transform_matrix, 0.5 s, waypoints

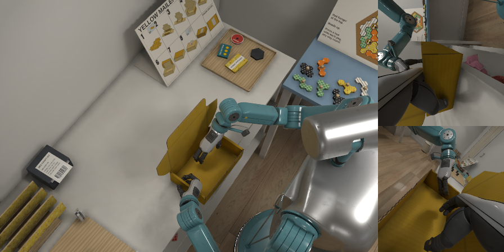R 463 14 855, 0 -3 -100, 25 97 -2, 75, tips 15 2 125, 21 92 126, 4 92 126. L 480 171 834, 71 -9 -70, 9 99 -4, 8, tips 13 -36 123, 23 -59 125, 4 -60 125. Base. Camera 155 631 2365, 26 -39 -88, -82 -57 1
right matrix: -0.968 0.250 0.000 0.463 0.249 0.968 -0.025 0.014 -0.006 -0.025 -1.000 0.855; gripper: 0.075; thumb: 0.015 0.002 0.125; index: 0.021 0.092 0.126; middle: 0.004 0.092 0.126
left matrix: -0.696 0.092 0.712 0.480 0.036 0.995 -0.093 0.171 -0.717 -0.039 -0.696 0.834; gripper: 0.008; thumb: 0.013 -0.036 0.123; index: 0.023 -0.059 0.125; middle: 0.004 -0.060 0.125
base: 0.000 0.000 0.000

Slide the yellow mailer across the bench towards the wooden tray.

right matrix: -0.931 0.157 0.330 0.445 0.148 0.988 -0.051 -0.022 -0.334 0.001 -0.943 0.898; gripper: 0.072; thumb: 0.015 0.005 0.125; index: 0.021 0.090 0.126; middle: 0.004 0.088 0.126
left matrix: -0.697 0.092 0.711 0.480 0.036 0.995 -0.093 0.171 -0.716 -0.039 -0.697 0.833; gripper: 0.006; thumb: 0.014 -0.036 0.123; index: 0.022 -0.058 0.124; middle: 0.004 -0.059 0.124
